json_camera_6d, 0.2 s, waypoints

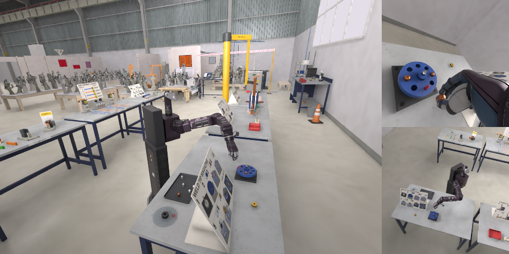R 289 207 1200, 4 94 35, 22 33 -92, 8, tips 12 28 104, 20 50 106, 5 49 106, -8 35 47, -18 35 43. Base. Camera 743, -4 -94 -35
{"arm": {"position": [0.289, 0.207, 1.200], "rotation": [0.974, -0.112, 0.195, 0.222, 0.335, -0.916], "gripper": 0.008, "thumb": [0.012, 0.028, 0.104], "index": [0.020, 0.050, 0.106], "middle": [0.005, 0.049, 0.106], "ring": [-0.008, 0.035, 0.047], "little": [-0.018, 0.035, 0.043]}, "base": [0.000, 0.000, 0.000]}

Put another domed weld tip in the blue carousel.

{"arm": {"position": [0.349, 0.207, 1.188], "rotation": [0.969, -0.128, 0.212, 0.243, 0.328, -0.913], "gripper": 0.000, "thumb": [0.014, 0.040, 0.100], "index": [0.018, 0.042, 0.103], "middle": [0.005, 0.043, 0.103], "ring": [-0.008, 0.035, 0.048], "little": [-0.018, 0.034, 0.043]}, "base": [0.001, 0.000, 0.001]}
